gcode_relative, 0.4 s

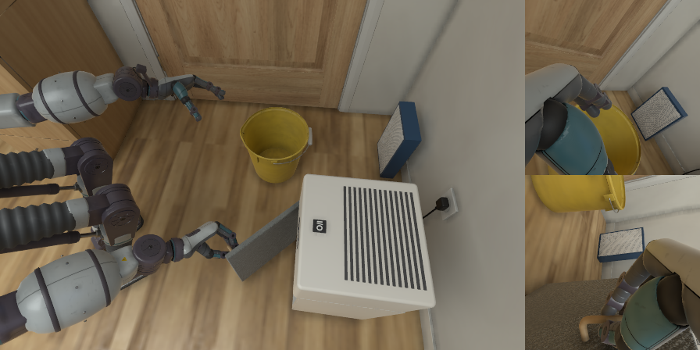R 344 -367 306, 36 -61 -71, 91 40 12, 0, tips 23 44 152, 30 68 155, 6 58 152. L 556 26 493, 34 -83 -44, -88 -44 17, 119, tips 21 13 152, 30 -130 154, 6 -130 154. Camera 316 -631 1172, 27 42 -87, 79 -61 -4

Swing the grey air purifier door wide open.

T1 G91 G1 X7.0 Y36.1 Z0.1 A0.1 B-0.1 C-3.7 S0.0
T1 M100 (thumb) -0.3 -11.1 4.3
T1 M100 (index) 0.3 9.1 3.9
T1 M100 (middle) -0.6 1.2 0.3
T2 G91 G1 X0.0 Y0.1 Z0.0
